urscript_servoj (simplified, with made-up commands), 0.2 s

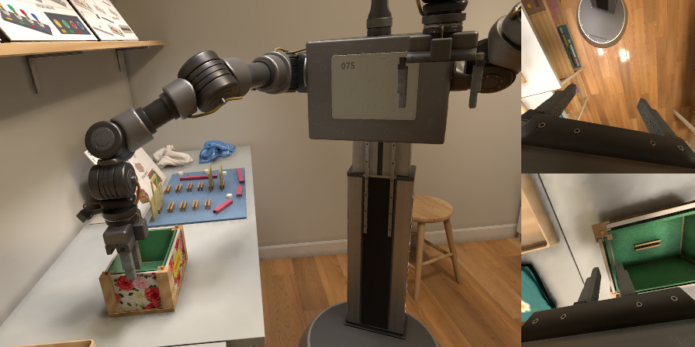R joints 97 1 128 59 59 25 88, 632 -425 121, 0 0 -100, -89 -46 0, 28. L joints 140 26 -99 129 -69 43 -162, 356 150 439, 0 0 -100, 0 100 0, 110. Torso joints 767. Base. Camera 1134 149 576, -84 -41 -34, -41 91 -8
right: servoj([1.6880, 0.0181, 2.2412, 1.0332, 1.0239, 0.4328, 1.5343])
right: rq_move(190)
left: servoj([2.4521, 0.4526, -1.7198, 2.2596, -1.2093, 0.7582, -2.8210])
left: rq_move(0)
set_torso([0.767])
set_base([0.000, 0.000, 0.0000])

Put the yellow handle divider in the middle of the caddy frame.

right: servoj([1.7153, 0.0092, 2.2292, 1.0599, 1.0383, 0.4377, 1.5267])
left: servoj([2.4525, 0.4537, -1.7193, 2.2612, -1.2089, 0.7582, -2.8200])
set_base([0.000, 0.000, 0.0003])
